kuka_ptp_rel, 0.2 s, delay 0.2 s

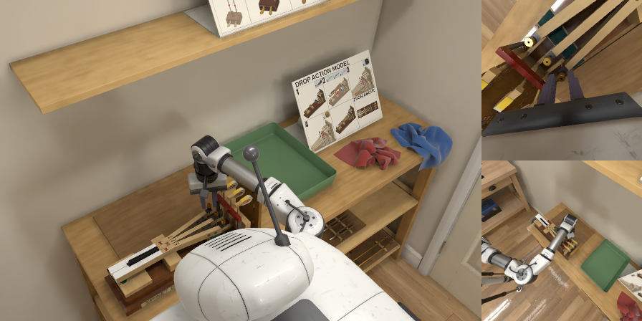R joints 75 96 -86 89 -84 95 -140, 720 -283 999, -1 0 -100, 43 90 0, 23. Torso joints 674. Base. Camera -117 219 2093, 59 -44 -68, -59 -81 1

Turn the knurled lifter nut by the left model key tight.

PTP_REL {A1 0.00, A2 0.11, A3 -0.14, A4 -0.05, A5 0.16, A6 -0.14, A7 4.55}
GRIP(8.3)
